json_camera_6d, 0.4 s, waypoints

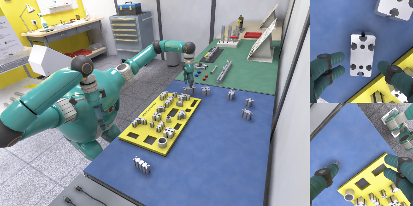R -216 71 749, 11 83 55, -36 -48 80, 67, tips 0 -43 146, 12 41 147, -12 41 147. L 225 -130 1219, 10 83 55, 18 53 -83, 48, tips 0 33 145, 12 -32 146, -12 -32 146. Base. Camera 655, -11 -83 -55
{"right": {"position": [-0.216, 0.071, 0.749], "rotation": [-0.925, 0.289, -0.248, -0.365, -0.482, 0.797], "gripper": 0.067, "thumb": [0.000, -0.043, 0.146], "index": [0.012, 0.041, 0.147], "middle": [-0.012, 0.041, 0.147]}, "left": {"position": [0.225, -0.130, 1.219], "rotation": [0.979, -0.179, 0.095, 0.177, 0.529, -0.830], "gripper": 0.048, "thumb": [0.000, 0.033, 0.145], "index": [0.012, -0.032, 0.146], "middle": [-0.012, -0.032, 0.146]}, "base": [0.000, 0.000, 0.000]}

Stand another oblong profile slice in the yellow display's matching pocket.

{"right": {"position": [-0.216, 0.071, 0.749], "rotation": [-0.925, 0.289, -0.248, -0.365, -0.482, 0.797], "gripper": 0.068, "thumb": [0.000, -0.043, 0.146], "index": [0.012, 0.042, 0.147], "middle": [-0.012, 0.041, 0.147]}, "left": {"position": [0.230, -0.101, 1.238], "rotation": [0.981, -0.173, 0.083, 0.164, 0.529, -0.833], "gripper": 0.048, "thumb": [0.000, 0.033, 0.145], "index": [0.012, -0.032, 0.146], "middle": [-0.012, -0.032, 0.146]}, "base": [0.000, 0.000, 0.000]}
